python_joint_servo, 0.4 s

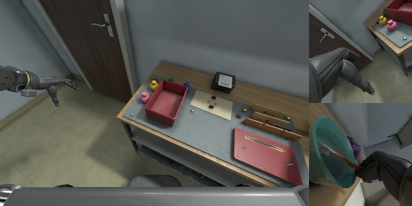R joints 60 82 -98 45 33 -49 79, 272 -879 832, -38 -48 -79, 27 -88 40, 0, tips 13 37 103, 19 42 105, 6 40 104, -8 36 47, -18 35 43. L joints -11 80 23 120 83 -68 7, 441 369 959, 0 0 -100, -94 34 0, 81, tips 13 10 103, 18 -89 104, 3 -90 105, -11 -90 102, -24 -88 86. Torso joints 647. Base. Head 0 52. Camera 127 -1 1310, 62 0 -79, 0 -100 0
right.servo_j([1.051, 1.432, -1.713, 0.777, 0.580, -0.861, 1.372])
right.gripper.move(0.000)
right.move_thumb(0.013, 0.037, 0.103)
right.move_index(0.019, 0.042, 0.105)
right.move_middle(0.006, 0.040, 0.104)
right.move_ring(-0.008, 0.036, 0.047)
right.move_little(-0.018, 0.035, 0.043)
left.servo_j([-0.196, 1.397, 0.408, 2.094, 1.447, -1.194, 0.117])
left.gripper.move(0.081)
left.move_thumb(0.013, 0.010, 0.103)
left.move_index(0.018, -0.089, 0.104)
left.move_middle(0.003, -0.090, 0.105)
left.move_ring(-0.011, -0.090, 0.102)
left.move_little(-0.024, -0.088, 0.086)
torso.move(0.647)
base.move(0.000, 0.000, 0.000)
head.move(-0.002, 0.907)

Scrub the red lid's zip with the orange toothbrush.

right.servo_j([1.085, 1.530, -1.672, 0.904, 0.554, -0.846, 1.445])
right.move_thumb(0.013, 0.043, 0.101)
right.move_index(0.019, 0.037, 0.103)
right.move_middle(0.004, 0.038, 0.103)
right.move_ring(-0.009, 0.037, 0.046)
